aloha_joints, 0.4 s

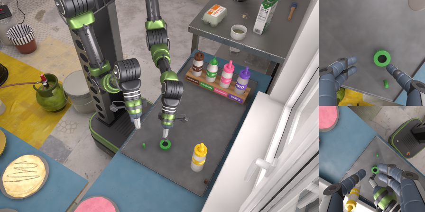R joints 16 11 133 -15 -106 -166, 463 -361 263, 0 0 -100, -77 64 0, 24, tips 0 -21 145, 12 20 146, -12 20 147. L joints -43 31 69 17 -63 153, 524 -229 85, -1 1 -100, 38 -92 -1, 61, tips 0 39 145, 12 -39 146, -12 -39 146. Torso joints 634. Base. Camera 885 -777 1137, -36 49 -79, 81 59 -1
[-0.747, 0.533, 1.201, 0.302, -1.108, 2.665, 0.48, 0.000, 0.039, 0.145, 0.012, -0.039, 0.146, -0.012, -0.039, 0.146, 0.279, 0.185, 2.325, -0.270, -1.843, -2.890, 0.19, 0.000, -0.021, 0.145, 0.012, 0.020, 0.146, -0.012, 0.020, 0.147, 0.634, 0.000, 0.000, 0.000]

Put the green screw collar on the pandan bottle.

[-0.769, 0.627, 1.004, 0.337, -1.011, 2.602, 0.49, 0.000, 0.040, 0.145, 0.012, -0.039, 0.146, -0.012, -0.039, 0.146, 0.277, 0.185, 2.326, -0.271, -1.844, -2.889, 0.19, 0.000, -0.021, 0.145, 0.012, 0.020, 0.146, -0.012, 0.021, 0.146, 0.634, 0.000, 0.000, 0.000]
